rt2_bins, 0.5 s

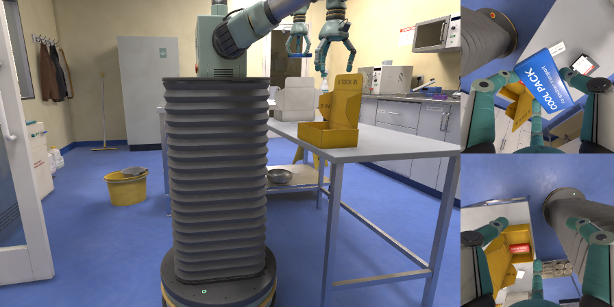R 379 -218 1115, -4 0 -100, -83 56 3, 105, tips 0 -60 147, 52 30 147, -52 30 147. L 461 290 1207, 0 1 -100, 37 93 1, 68, tips 0 48 147, 33 -21 146, -33 -21 146. Base. Camera -112 -1155 1071, 14 96 -25, 99 -15 -1

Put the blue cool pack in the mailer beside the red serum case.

0 128 127 128 128 128 128 67 128 128 128 128 128 128 128 128 128 115 37 107 129 128 153 161 128 128 128 128 128 128 128 128 128 128 128 128
